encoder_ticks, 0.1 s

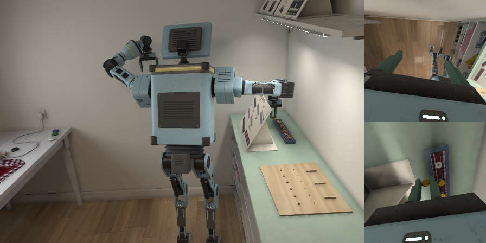R joints 58 82 -53 98 -99 77 5, 398 -528 875, 0 0 -100, 18 -98 0, 21. L joints 148 62 -92 107 118 -115 51, 379 338 1249, 0 0 -100, 0 -100 0, 110. Torso joints 462. Base. Camera -1594 -431 1670, 89 26 -37, 24 -97 -10
2712,2978,1442,3167,926,2927,2103,21,3735,2754,1004,3264,3394,740,2626,110,462,0,0,2048

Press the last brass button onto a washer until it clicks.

2702,2994,1439,3196,932,2917,2120,0,3735,2753,1004,3264,3394,740,2626,110,462,0,0,2048
